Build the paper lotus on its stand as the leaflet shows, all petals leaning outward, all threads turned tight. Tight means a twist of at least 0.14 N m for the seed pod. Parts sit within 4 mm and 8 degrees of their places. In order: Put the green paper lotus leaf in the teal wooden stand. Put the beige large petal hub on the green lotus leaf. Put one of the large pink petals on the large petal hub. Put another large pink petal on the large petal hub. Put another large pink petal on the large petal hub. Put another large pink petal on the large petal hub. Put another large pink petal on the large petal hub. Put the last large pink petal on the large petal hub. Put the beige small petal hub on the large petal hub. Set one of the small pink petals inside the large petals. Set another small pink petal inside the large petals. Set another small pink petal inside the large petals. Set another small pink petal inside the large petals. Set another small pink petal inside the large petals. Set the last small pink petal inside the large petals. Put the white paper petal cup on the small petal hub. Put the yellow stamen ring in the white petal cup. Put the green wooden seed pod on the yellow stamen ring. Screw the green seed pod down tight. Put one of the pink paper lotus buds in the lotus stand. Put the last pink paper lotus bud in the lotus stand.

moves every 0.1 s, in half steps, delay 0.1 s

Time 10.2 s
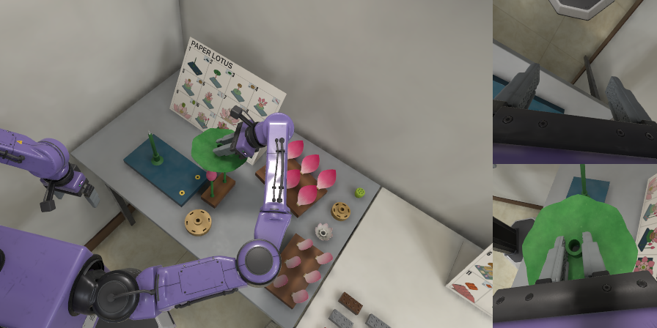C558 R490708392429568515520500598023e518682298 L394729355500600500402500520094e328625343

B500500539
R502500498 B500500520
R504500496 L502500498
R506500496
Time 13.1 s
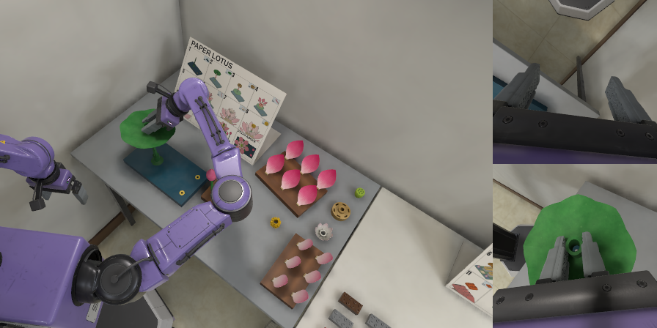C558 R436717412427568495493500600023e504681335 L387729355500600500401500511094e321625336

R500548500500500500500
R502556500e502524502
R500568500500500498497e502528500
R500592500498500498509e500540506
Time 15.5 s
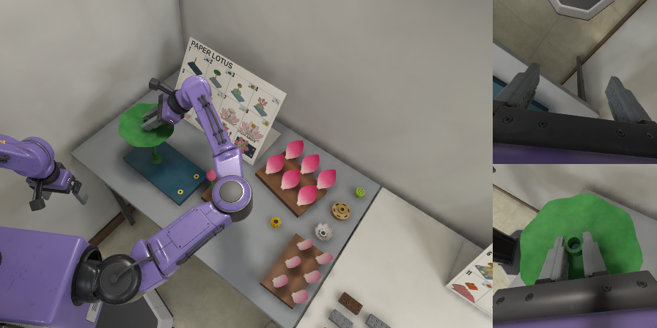C558 R436713413424565497494498600024e504680335 L387729355500600500401500511094e321625336

R498510500498500498500
R496522498496500494500
R496534498
R496542498e500516504
R498546500
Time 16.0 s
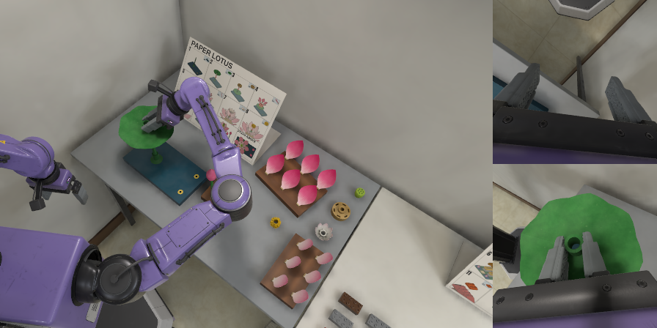C558 R435716413426567496494499600024e503680336 L387729355500600500401500511094e321625336

R500548500
R500556500
R500566500
R498580498
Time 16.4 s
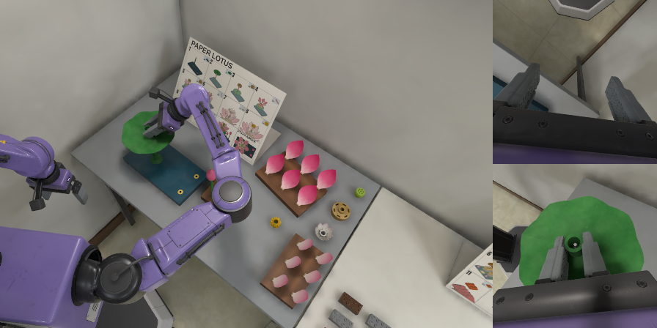C558 R435723413426567496494499600024e504683336 L387729355500600500401500511094e321625336

R498592498498498500500e498536506
R500600498e495540508
R500602498e493544508
R500598498
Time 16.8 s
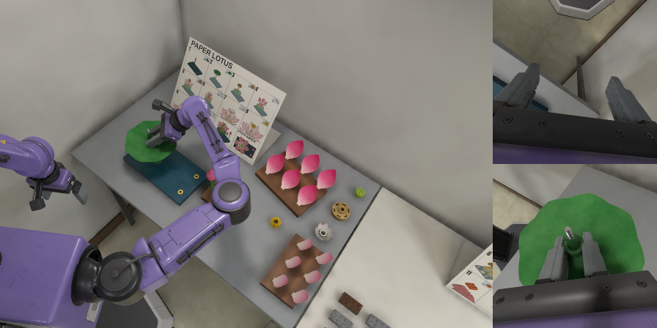C558 R435737413426567495493500600024e503688337 L387729356500600500401500511094e321625336

R500586498
R500560498
R500534498
hold
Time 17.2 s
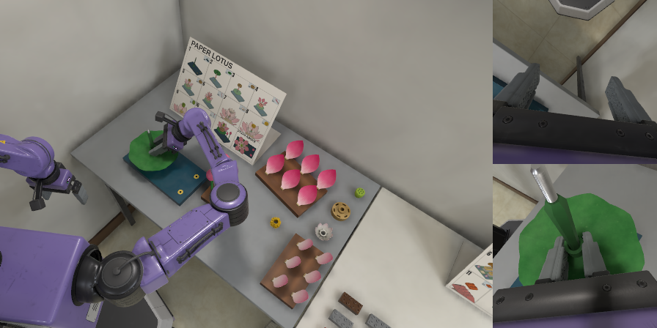C558 R435750413426567495493500600024e502693338 L387729356500600500401500511094e321625336

hold
hold
R500484498
R500466498
R500448500
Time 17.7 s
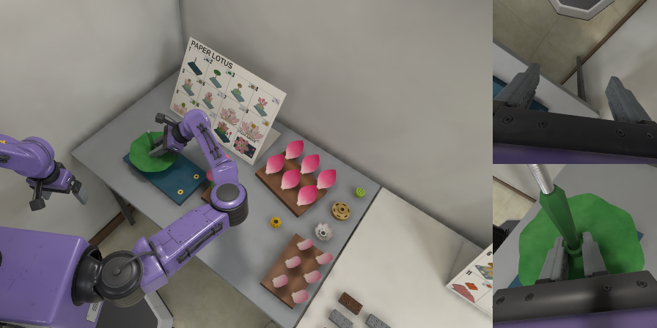C558 R435750413426567495493500600024e502694338 L387729356500600500401500511094e321625336

R500442500
R500440500
R500440500e507482490
R500440500
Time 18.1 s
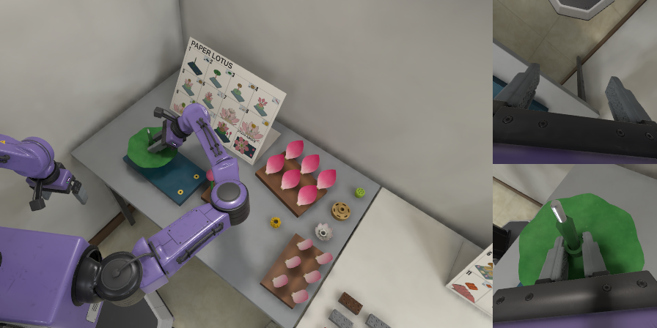C558 R435742413426567495493500600024e503690338 L387729355500600500401500511094e321625336

R500438500
R500438500
R500440500
R498440500
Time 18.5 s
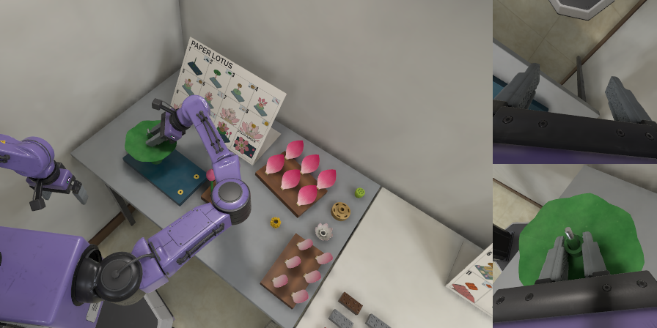C558 R435733413426567495493500600024e503687337 L387729355500600500401500511094e321625336

R498440500
R500440500
R500440500e500486496
R500442500e498486500
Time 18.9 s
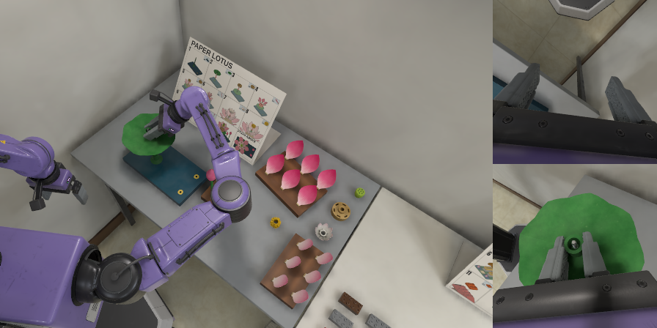C558 R435724413426567495493500600024e503683336 L387729355500600500401500511094e321625336

R500446500
R500460500
hold
hold
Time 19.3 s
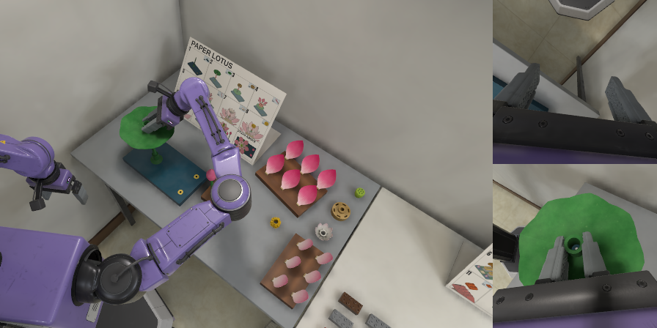C558 R435715413426567495493500600024e503681336 L387729355500600500401500511094e321625336

hold
hold
R498508500500500496500
R498516498500500494500
R498528498
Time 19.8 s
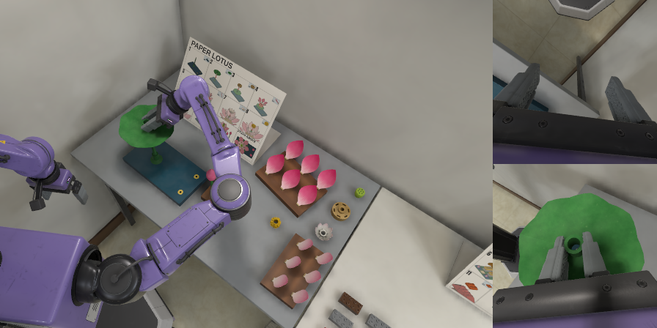C558 R435714413426567495493500600024e503680336 L387729355500600500401500511094e321625336

R498536498500502496500
R500544500
R500548500
R500556500
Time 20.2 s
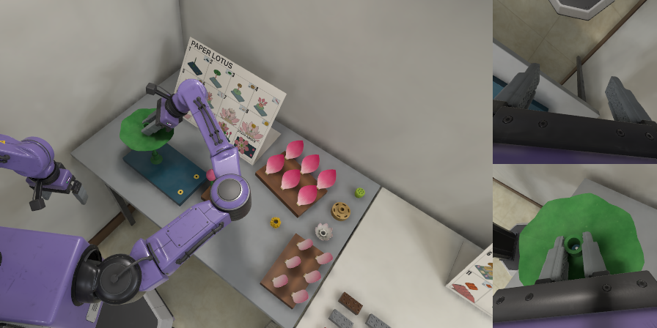C558 R435719413428569495493500600024e503681336 L387729355500600500401500511094e321625336

R500568500
R500580500e500532506
R500590498e500540506
R498596498
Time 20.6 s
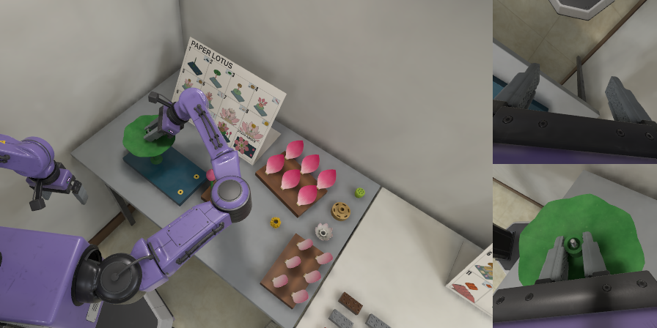C558 R435729413428569496494500600024e503684337 L387729355500600500401500511094e321625336

R498598498
R498592498
R500584498
R500558498
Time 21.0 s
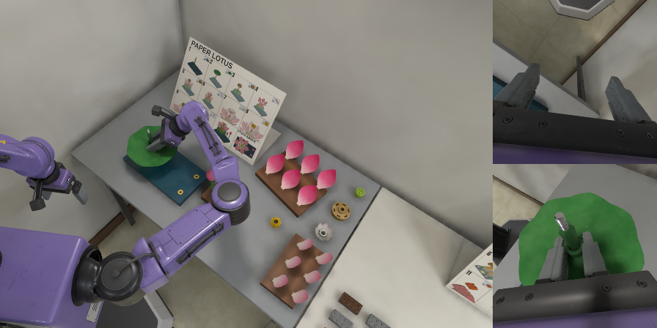C558 R435743413428569495494500600024e503690338 L387729356500600500401500511094e321625336

hold
hold
hold
hold
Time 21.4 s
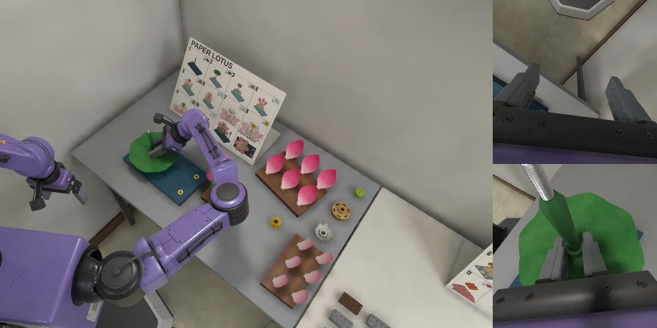C558 R435751413428569496494500600024e502693338 L387729356500600500401500511094e321625336

R500484500
R500466500
R500448500500498500500e504484498
R500440500e504482494
R500438500e504484494
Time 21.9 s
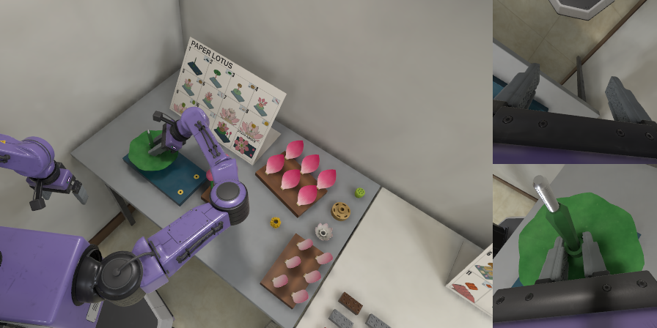C558 R435747413428570495494500600024e502691338 L387729355500600500401500511094e321625336

R500440500
R500440500
R500440500
R500438500
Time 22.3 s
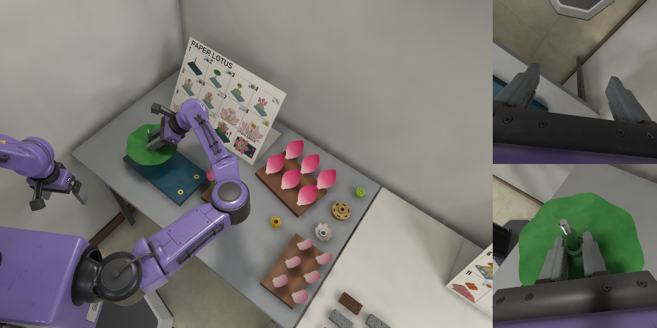C558 R435738413428570495493500600024e503688337 L387729355500600500401500511094e321625336

R500440500
R498440500
R498440500
R498440500e500484496
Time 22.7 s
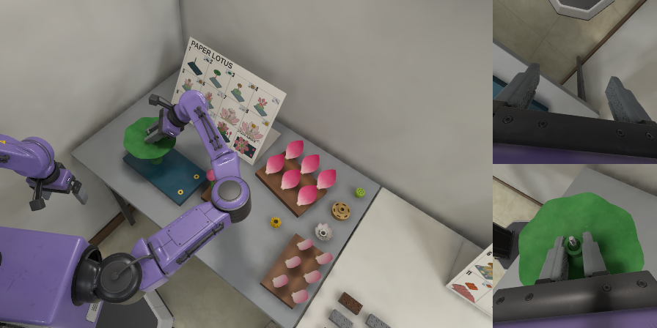C558 R435729413428570495493500600024e503684337 L387729355500600500401500511094e321625336

R500440500
R500440500
R500444500
R500460500
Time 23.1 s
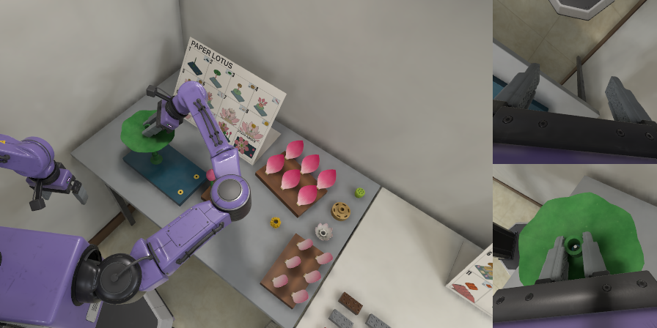C558 R435720413428570495493500600024e503682336 L387729355500600500401500511094e321625336

hold
R500492500
hold
hold
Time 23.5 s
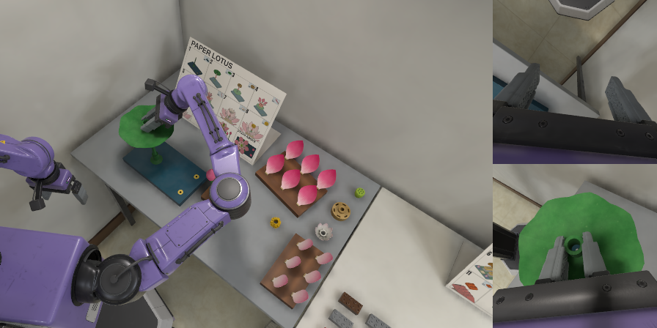C558 R435715413428570495493500600024e503680336 L387729355500600500401500511094e321625336

R498508498500500498500
R498520498500500496500
R498532498
R500540500
R500544500
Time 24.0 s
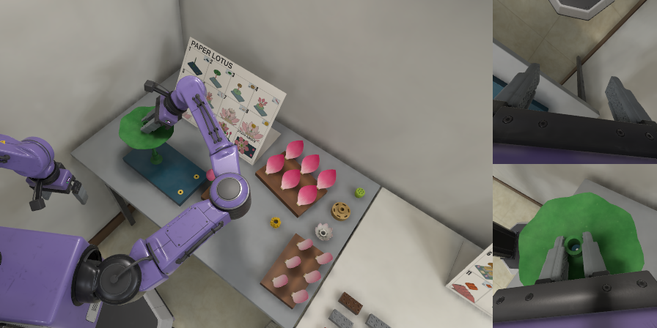C558 R435717412429571495493500600024e503680337 L387729355500600500401500511094e321625336

R500546500
R500556500e502524502
R500566500e502528502
R498582498e502536502
